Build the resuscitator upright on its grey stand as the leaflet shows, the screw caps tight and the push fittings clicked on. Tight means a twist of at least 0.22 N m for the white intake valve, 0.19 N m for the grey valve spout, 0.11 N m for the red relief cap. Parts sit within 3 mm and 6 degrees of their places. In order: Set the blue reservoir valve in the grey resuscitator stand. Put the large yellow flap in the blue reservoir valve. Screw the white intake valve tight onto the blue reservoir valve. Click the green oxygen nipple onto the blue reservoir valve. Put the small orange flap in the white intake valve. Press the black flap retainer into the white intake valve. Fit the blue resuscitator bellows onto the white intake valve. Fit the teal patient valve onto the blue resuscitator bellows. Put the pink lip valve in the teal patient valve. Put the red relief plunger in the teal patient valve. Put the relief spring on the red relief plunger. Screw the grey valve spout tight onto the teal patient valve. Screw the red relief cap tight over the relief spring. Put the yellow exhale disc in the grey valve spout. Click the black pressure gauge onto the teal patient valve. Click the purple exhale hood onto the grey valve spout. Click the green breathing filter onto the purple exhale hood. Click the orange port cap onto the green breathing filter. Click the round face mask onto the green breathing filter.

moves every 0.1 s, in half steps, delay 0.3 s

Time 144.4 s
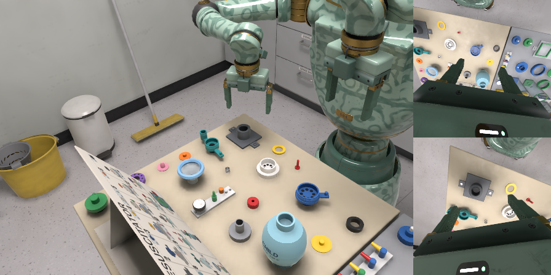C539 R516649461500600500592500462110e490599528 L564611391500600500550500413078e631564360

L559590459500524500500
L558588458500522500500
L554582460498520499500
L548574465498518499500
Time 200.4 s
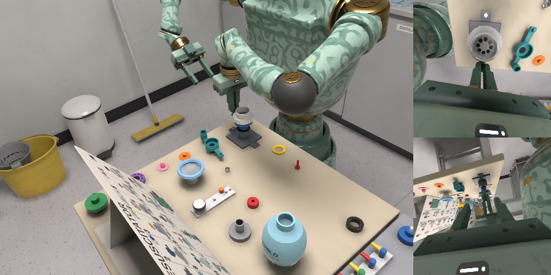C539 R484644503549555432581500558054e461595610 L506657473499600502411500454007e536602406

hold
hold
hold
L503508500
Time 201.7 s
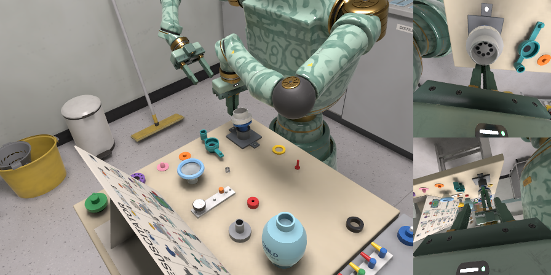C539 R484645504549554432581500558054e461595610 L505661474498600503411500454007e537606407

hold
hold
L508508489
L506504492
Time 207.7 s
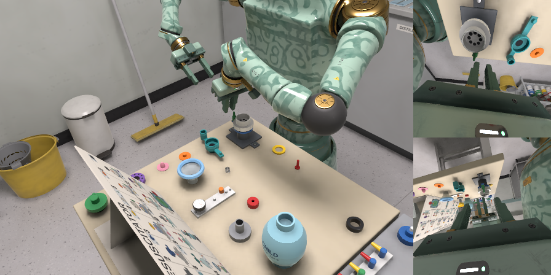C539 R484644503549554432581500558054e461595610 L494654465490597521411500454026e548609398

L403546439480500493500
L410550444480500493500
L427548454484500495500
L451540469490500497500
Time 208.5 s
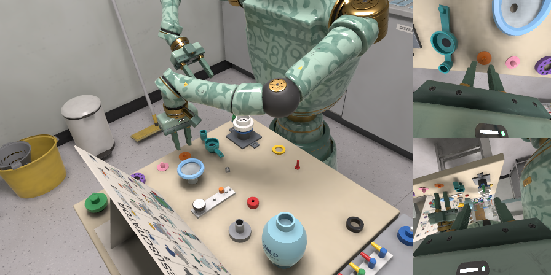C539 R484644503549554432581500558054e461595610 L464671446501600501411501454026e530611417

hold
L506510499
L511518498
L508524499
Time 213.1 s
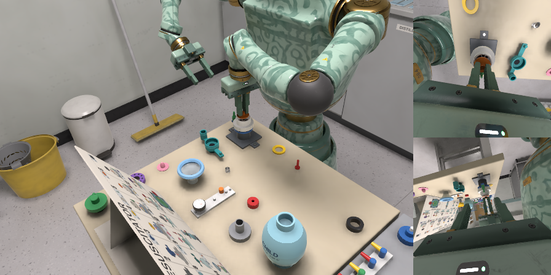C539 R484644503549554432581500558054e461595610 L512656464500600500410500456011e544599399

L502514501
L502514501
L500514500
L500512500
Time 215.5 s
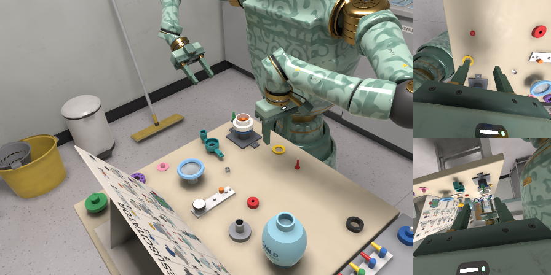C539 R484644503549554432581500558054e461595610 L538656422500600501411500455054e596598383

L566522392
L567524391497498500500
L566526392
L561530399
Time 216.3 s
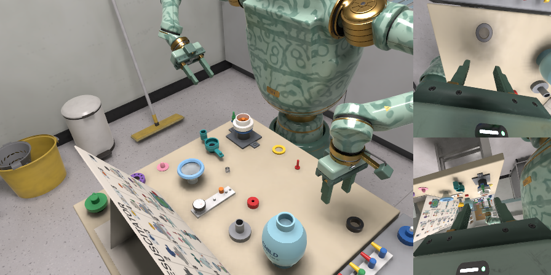C539 R484644503549554432581500558054e461595610 L567668378500600501411501454054e632589394

L507510488
L501502498
hold
hold
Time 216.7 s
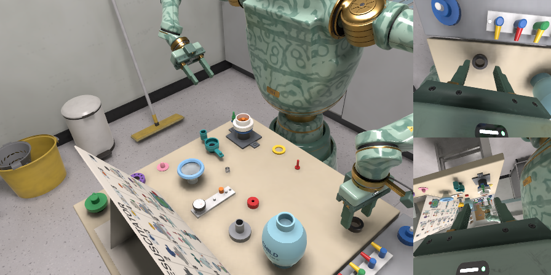C539 R484644503549554432581500558054e461595610 L570671372500600501411501454054e633589395

hold
hold
L497498500
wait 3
L504502508
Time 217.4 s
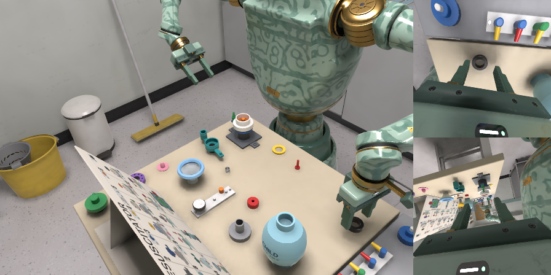C539 R484644503549554432581500558054e461595610 L570671372500600500411500454054e633589395

L508506513
L507510510
L503512502
L500516500
L500518500
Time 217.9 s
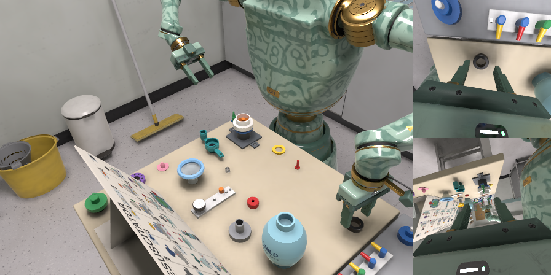C539 R484644503549554432581500558054e461595610 L571672373500600500411500454054e634589395

L500512500
L500506500499500502496
hold
L502500501500500500496
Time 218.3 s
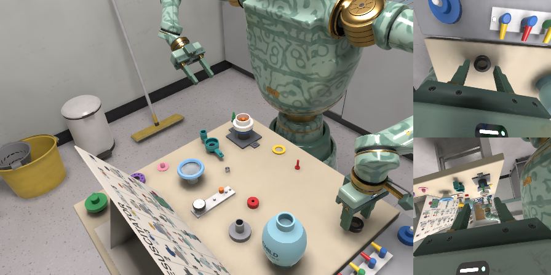C539 R484644503549554432581500558054e461595610 L571676373500600500411501454054e633590395

hold
L500500500500500500496
hold
L500500500500500500496
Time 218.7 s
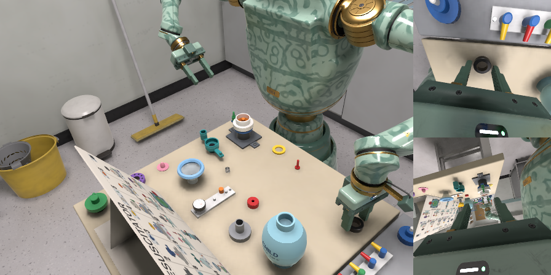C539 R484644503549554432581500558054e461595610 L571676373500600500411500454046e633590395

hold
L502498501500500500496
hold
L500498500500500500496
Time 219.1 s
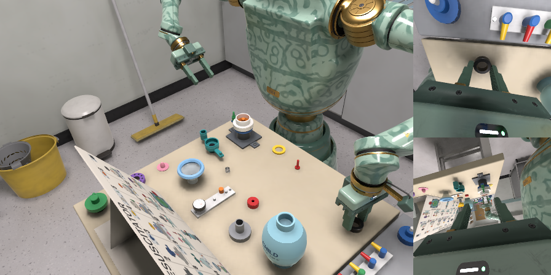C539 R484644503549554432581500558054e461595610 L571676373500600500411500454038e633590395

L500492500
L498484506500500500505
L479468536
L457454570500498500500
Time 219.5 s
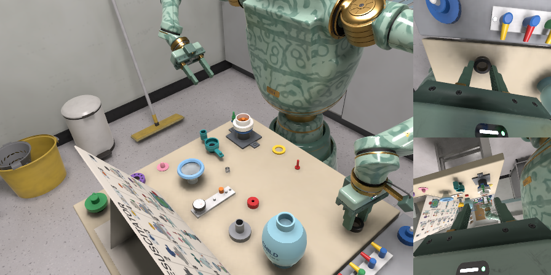C539 R484644503549554432581500558054e461595610 L571676373500600500411500454037e633590395

L443450592
L437456600501498498500
L432460607
L431464608e429522465
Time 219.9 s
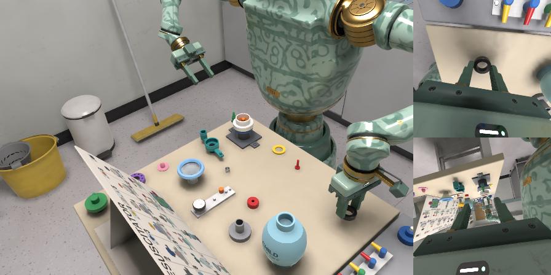C539 R484644503549554432581500558054e461595610 L563667386500600500412500453037e632590394

L434468608503498500500e409522466
L434470608
L433472609
L430474610500498500500
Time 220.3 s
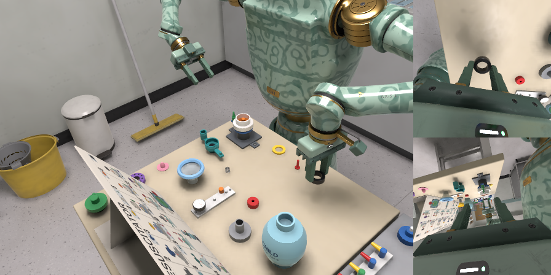C539 R484644503549554432581500558054e461595610 L550660406500600499412500453037e617595387

L430476610
L433480609500496500500
L432482611
L430484610503498500500
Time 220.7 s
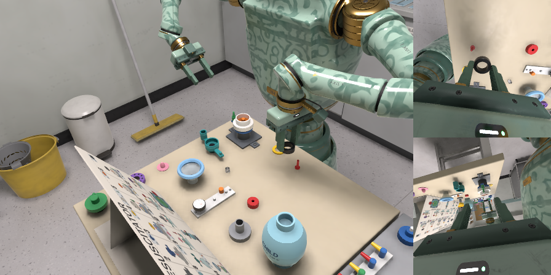C539 R484644503549554432581500558054e461595610 L535655429500600499412500452037e586599383

L432490607503498500500
L438496598
L451504578502498501500
L467510552e449514540
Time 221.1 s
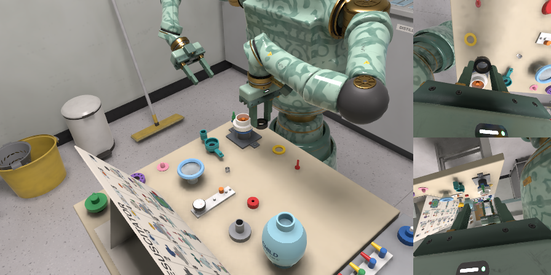C539 R484644503549554432581500559054e461595610 L518651455501600499413500450037e553595392

L483508527
hold
hold
hold
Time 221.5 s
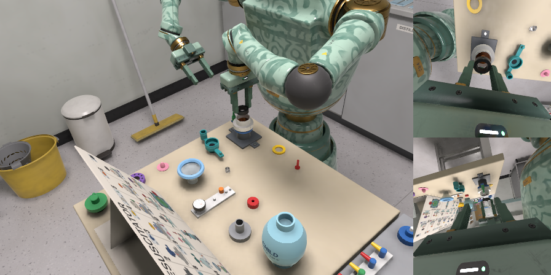C539 R484645503549554432581500559054e461595610 L511652467501600500414500450037e540596401

hold
hold
L501500498
hold
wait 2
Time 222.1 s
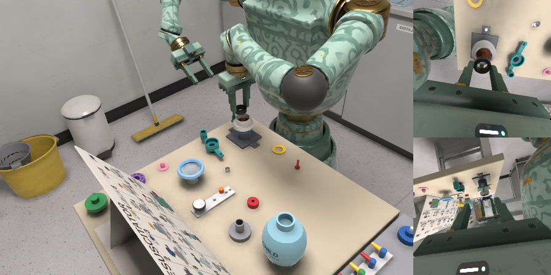C539 R484644503549554432581500558054e461595610 L511652467500600500414500449037e540597401

L507506490
L514512481
L512512484
L505510494
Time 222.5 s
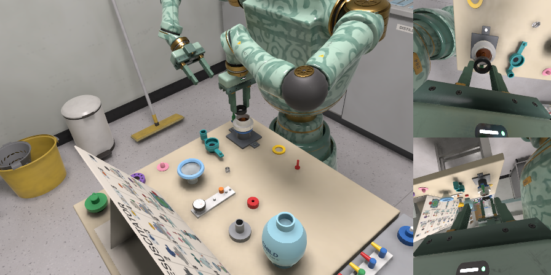C539 R484644503549554432581500558054e461595610 L511653466500600500414500449037e541597400

L500508500
L499510502
L500512500
L502514501
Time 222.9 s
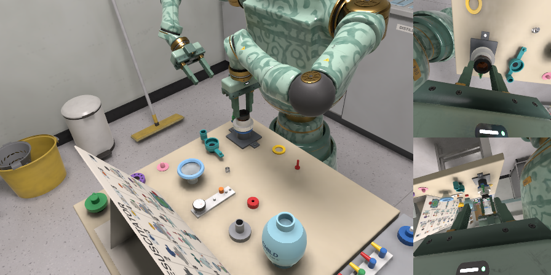C539 R484644503549554432581500558054e461595610 L512655464500600500414500449037e544599399

L502510501
L500506500
hold
hold
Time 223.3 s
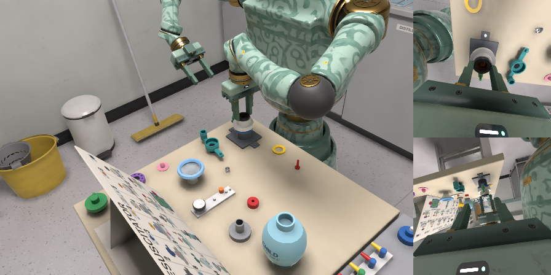C539 R484644503549554432581500558054e461595610 L512658464500600500414500449037e544601399

L500502500500500500510
L500502500500500500507
hold
hold
L502500501
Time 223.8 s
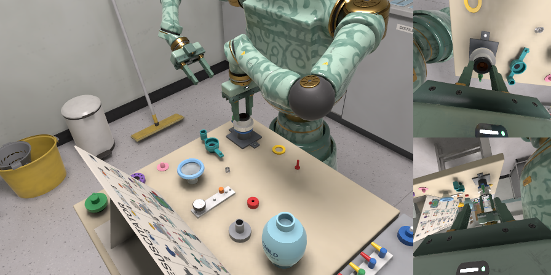C539 R484644503549554432581500558054e461595610 L512658464500600500414500449045e544601399

L502492501
L502482494
L505468459
L510458421500498500508e567476452
L513456393
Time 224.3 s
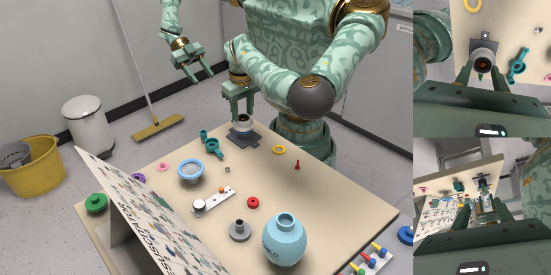C539 R484644503549554432581500559054e461595610 L512657464500600500414500449044e544600399

L513460381
L512466378
L513470373499498502500
L514472372
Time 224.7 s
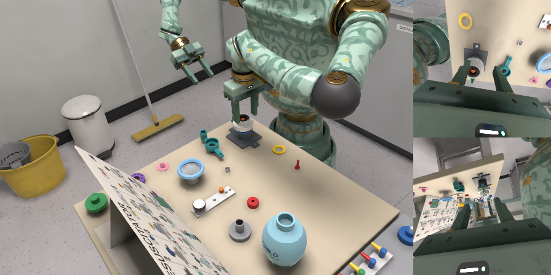C539 R484644503549554432581500558054e461595610 L514649446500600500414500449052e562595388

L514476372
L514478372
L514480372498498499500
L513482371
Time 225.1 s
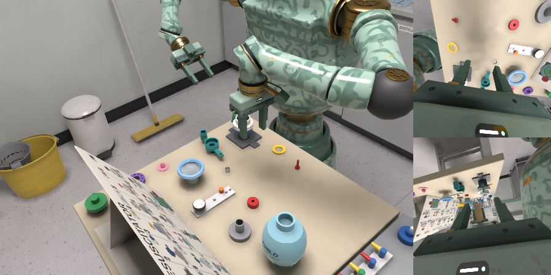C539 R484644503549554432581500558054e461595610 L517643419499600500415500448052e582592383

L513486371499498502500
L513490371
L514492372
L513496376497498500500
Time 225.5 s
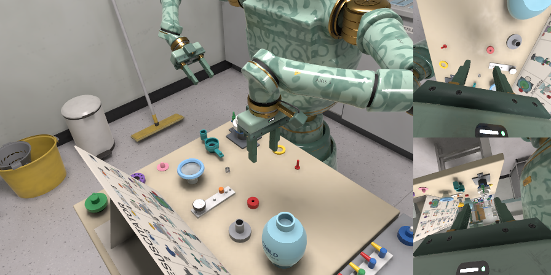C539 R484644503549554432581500558054e461595610 L521638388500600501415500447052e592591382

L512502385
L508510411
L504512441
L502510470
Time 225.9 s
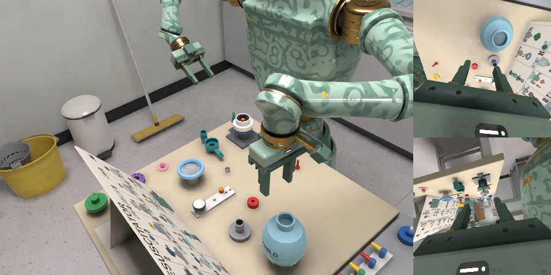C539 R484644503549554432581500558054e461595610 L524638362500600501416500446052e593592382

hold
hold
hold
hold
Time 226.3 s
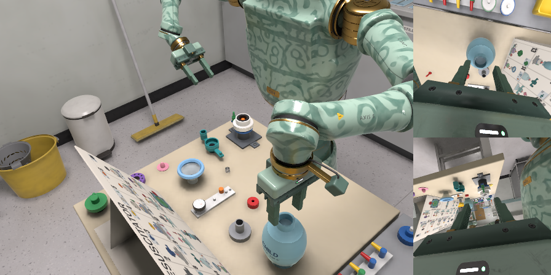C539 R484644503549554432581500558054e461595610 L525640354500600500416500446052e591593382

hold
L499498502
hold
hold
hold
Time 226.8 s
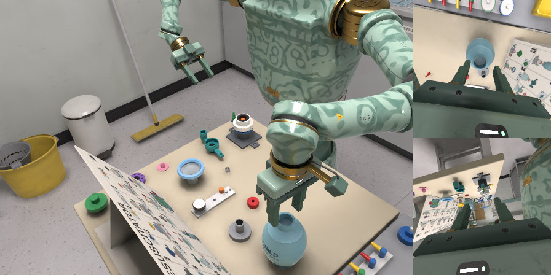C539 R484644503549554432581500558054e461595610 L525639354500600500416500446052e591593382

L504502505
L510504510
L509510509
L503514502
L500520500
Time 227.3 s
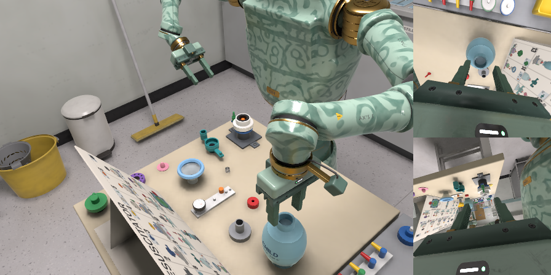C539 R484644503549554432581500558054e461595610 L525640355500600500416500446052e592593382

L500524500
L502524501
L502522501
L500514500
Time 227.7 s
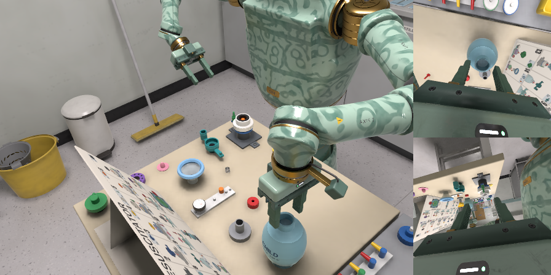C539 R484644503549554432581500558054e461595610 L526645355500600500416500446052e592595383

L500506500500500500460
L502502501500500500460
L502500501500500500460
L502500501500500500490
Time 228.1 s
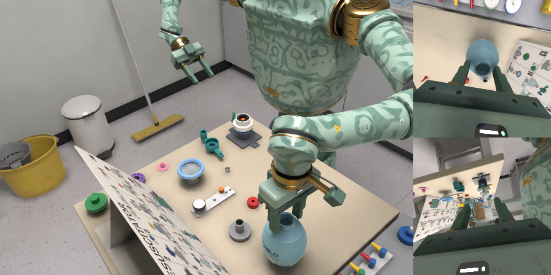C539 R484644503549554432581500558054e461595610 L526648355500600500416500446046e592597383

L500500500500500500490
L500494500500500500490
L500484507
L496468539
L490456575500498500500
L486452601
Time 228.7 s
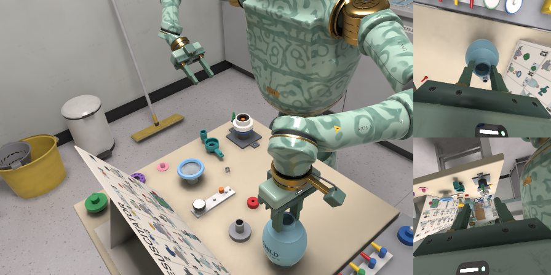C539 R484644503549554432581500558054e461595610 L526647356500600500416500446036e593596383

L482456613
L481462617501498498500
L482466620
L482468623
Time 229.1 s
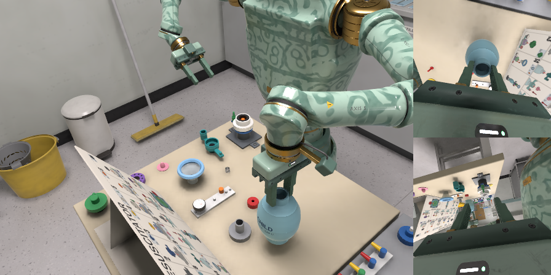C539 R484644503549554432581500559054e461595610 L523638372499600499416499445036e594592382

L483470621
L482472623503498500500
L481474625
L481476625
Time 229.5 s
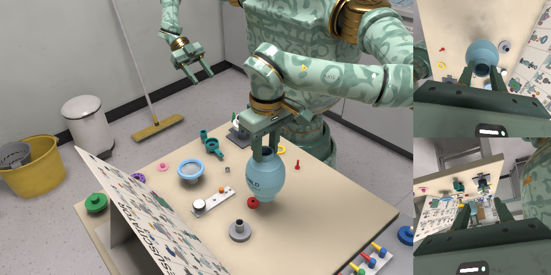C539 R484644503549554432581500559054e461595610 L519632397500600499417499445036e587587382

L481476625501498498500
L481480622
L479482624
L480484626e403468545
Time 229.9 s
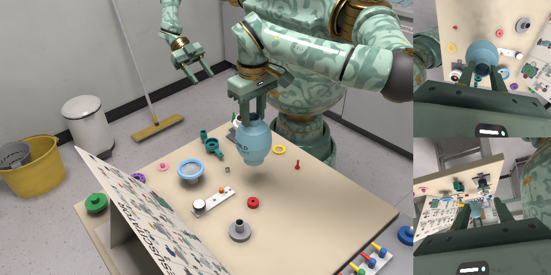C539 R484644503549554432581500559054e461595610 L514627423500600500417500444036e572580385

L482484623500498500500e403470555
L484490617
L484498610502498501500
L486506587
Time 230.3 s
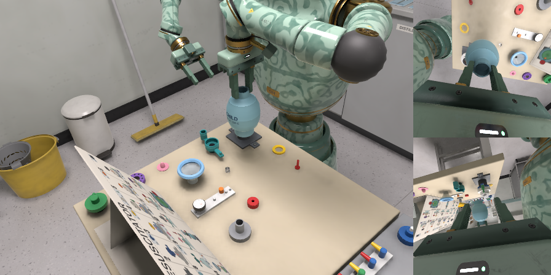C539 R484644503549554432581500559054e461595610 L510623449500600499418500443036e552572394

L489510559
L495506531
hold
hold
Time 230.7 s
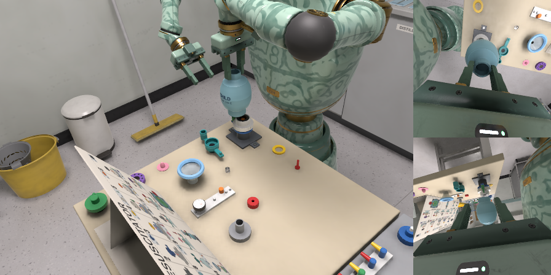C539 R484644503549554432581500559054e461595610 L507624471500600500418500442036e538569406

hold
L516500482
L529504464
L528506461
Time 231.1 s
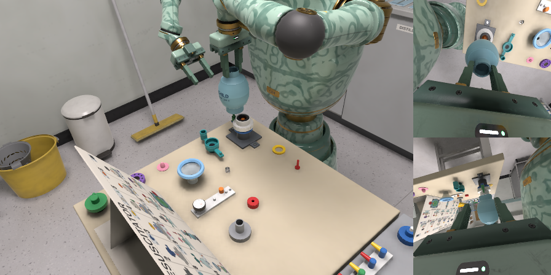C539 R484644503549554432581500559054e461595610 L506624472500600500419500442036e537569407

L521506471e525514476
L511508485
L504508495
L503508500
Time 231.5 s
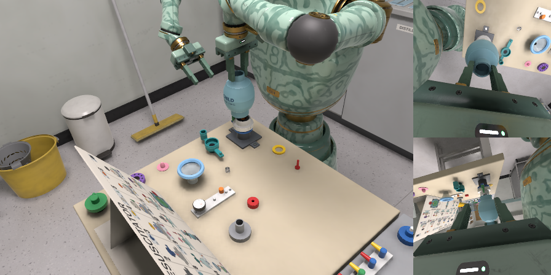C539 R484644503549554432581500558054e461595610 L511625465500600500419500442036e544571400

L502510501
L500512500
L502512501
L500512500
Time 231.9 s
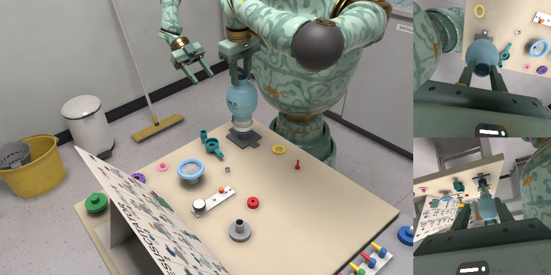C539 R484644503549554432581500558054e461595610 L512627464500600500419500442036e544573400

L500512500
L502508501
L502506501
L500508500
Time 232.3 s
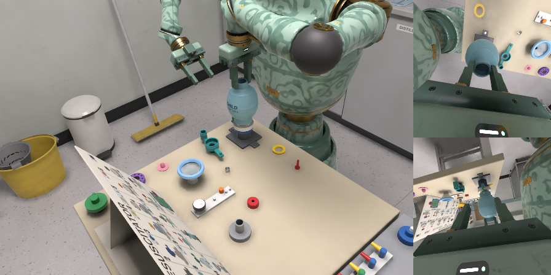C539 R484644503549554432581500558054e461595610 L512630464500600500419500442036e544575399

L500512500
L500516500
L500518500
hold
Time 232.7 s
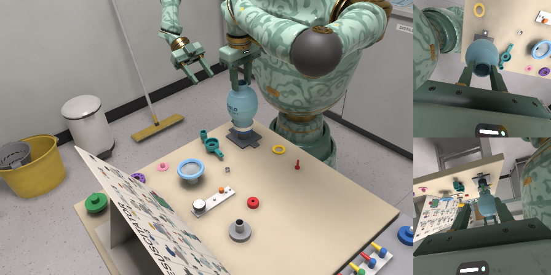C539 R484644503549554432581500558054e461595610 L512631464500600500419500442036e544576399

hold
L500524500
L500528500
L500528500
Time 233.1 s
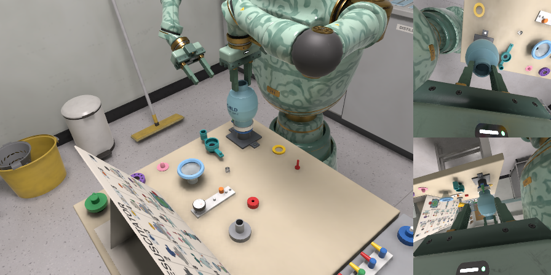C539 R484644503549554432581500558054e461595610 L512631464500600500419500442036e544576399

hold
L500512500
L500500500
L500490500
L502484501
